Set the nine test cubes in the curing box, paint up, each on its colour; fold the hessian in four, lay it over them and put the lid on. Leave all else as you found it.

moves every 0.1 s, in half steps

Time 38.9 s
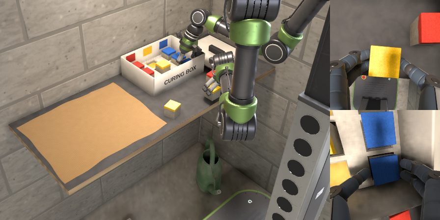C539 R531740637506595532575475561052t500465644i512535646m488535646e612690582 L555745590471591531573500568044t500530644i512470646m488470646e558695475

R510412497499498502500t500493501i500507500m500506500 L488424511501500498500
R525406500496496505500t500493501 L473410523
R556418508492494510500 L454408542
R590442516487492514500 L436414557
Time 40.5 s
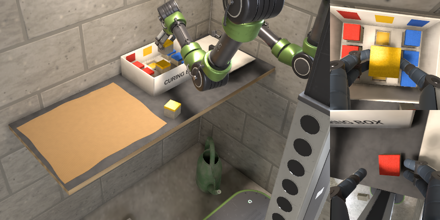C539 R559733617468594494559525577066t500458645i512541646m488541646e639696565 L503717636472591531574500568043t500530644i512470646m488470646e540685530

L423494565
L444496547
L468496525
hold
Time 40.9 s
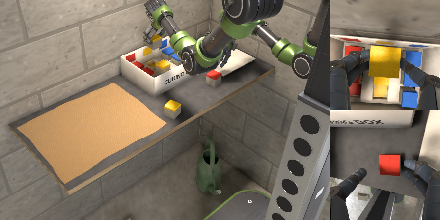C539 R559733617468594494559525577066t500458645i512541646m488541646e639696565 L491717646472591531574500567043t500530644i512470646m488470646e533677540

hold
hold
hold
hold
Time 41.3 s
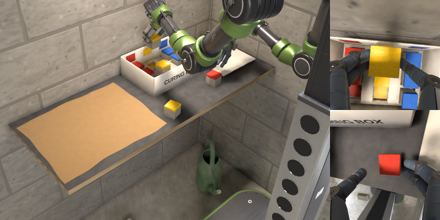C539 R559733616468594494559525577066t500458645i512541646m488541646e639696565 L491717646471591531574500567043t500530644i512470646m488470646e533677540

R501514498 L501522498
R501532498 L501550498500498500500
R499552497 L501586496
R499560497t500505500i500496500m500496500 L501606496
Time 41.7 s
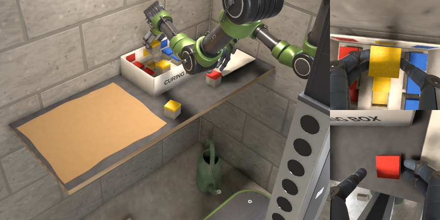C539 R559739616468594493559526577066t500458645i512541646m488541646e639696564 L491726647471591531573500568043t500530644i512470646m488470646e533677540

R499556497501500498500t500512500i500488500m500488500 L501602496
R501544498t500512500i500488500m500488500 L501584496
R501526498t500503500i500497500m500498500 L501560496
Rt500509498i500494499m500494499 L501546496t500477493i500520495m500520495
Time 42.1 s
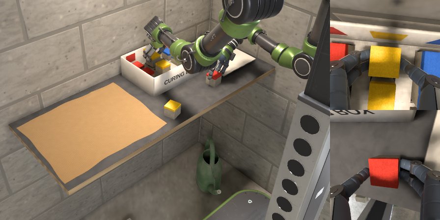C539 R559746617468595494559525577050t500466645i512533646m488533646e639696564 L491741646471591531573500568044t500530644i512470646m488470646e533677540

Rt500522494i500485497m500485497 L503528499t500492498i500507499m500507499
Rt500533487i500476493m500475493 L503514499t500501500i500499500m500499500
Ri500476493 Lt500502500i500498500m500498500
R503500499t500532488i500474493m500474493 L501496498t500503500i500497500m500497500
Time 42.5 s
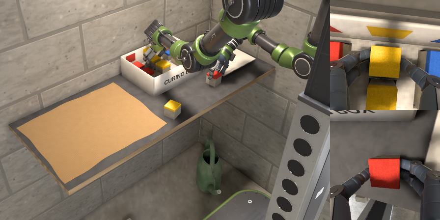C539 R559746616468595494559525577045t500470644i512532646m488532646e639696564 L491744646471590531573500568049t500533644i512467646m488467646e532676541

Ri500473492m500473492 L501484496t500503500i500496500m500496500
L501468498t500505500i500495500m500495500
L501448496t500505501
L501432496t500505501i500496500m500496500
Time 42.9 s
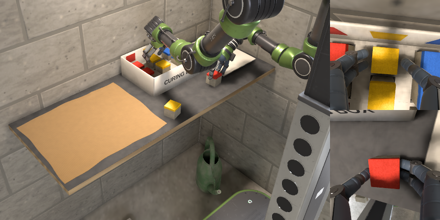C539 R559746616468595494559525577045t500470644i512532646m488532646e639696564 L491738646471590531574500568058t500538645i512463646m488463646e533677540

L504416487499498497500t500504501i500496500m500496500
L507410473
L513426443496494494500
L521450414492492493500
